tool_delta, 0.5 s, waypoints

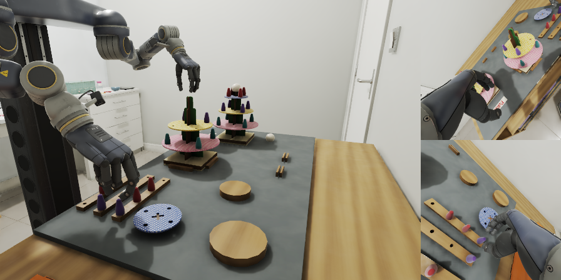R -189 249 461, 0 100 0, 96 0 -27, 23, tips 15 28 125, 24 66 125, 6 66 126, -10 40 66, -22 39 59. L -94 106 1023, 0 100 0, -74 0 68, 52, tips 15 -13 125, 23 -80 126, 6 -81 126, -10 -40 66, -21 -39 60. Base. Camera 326, 0 30 95, 100 0 0

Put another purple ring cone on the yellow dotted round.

R500500523500500499497t500503500i500498500m500498500r500500499l500500499 L500500500500500500501t500500500i500500500m500500500r500500500l500500500 B500500500
